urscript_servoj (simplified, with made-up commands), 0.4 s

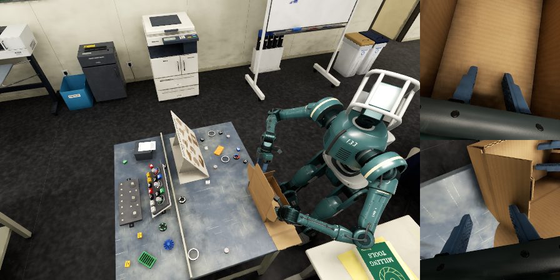R joints 43 43 -50 115 60 -77 59, 455 -116 887, 28 39 -88, 0 91 40, 58. L joints 40 37 -57 89 80 -66 125, 457 99 778, 0 -57 -82, -100 0 0, 40. Torso joints 388. Base. Camera 985 564 2009, -20 -65 -73, -96 28 1
right: servoj([0.7459, 0.7494, -0.8809, 2.0055, 1.0477, -1.3437, 1.0366])
right: rq_move(120)
left: servoj([0.6944, 0.6478, -0.9868, 1.5619, 1.3984, -1.1542, 2.1781])
left: rq_move(163)
set_torso([0.388])
set_base([0.000, 0.000, 0.0000])

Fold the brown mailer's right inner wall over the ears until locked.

right: servoj([0.8566, 0.5056, -1.1264, 1.9788, 0.6603, -1.6064, 1.2217])
left: servoj([0.6825, 0.6358, -0.9982, 1.5336, 1.3883, -1.1429, 2.1633])
set_torso([0.387])
